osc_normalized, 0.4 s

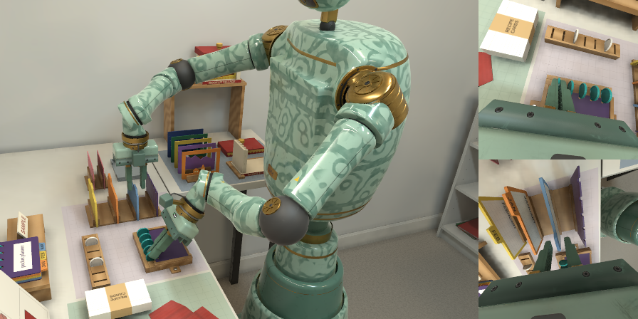R 491 -128 908, 1 0 -100, -100 -8 -1, 24. L 479 86 839, 65 5 -76, 7 -100 0, 3. Base. Camera 629 980 1546, -33 -83 -44, -94 33 8

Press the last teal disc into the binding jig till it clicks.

[0.002, 0.000, -0.001, 0.000, 0.000, 0.000, 0.56, -0.021, 0.001, 0.084, 0.000, 0.000, 0.000, 1.00, 0.000, 0.000, 0.000]
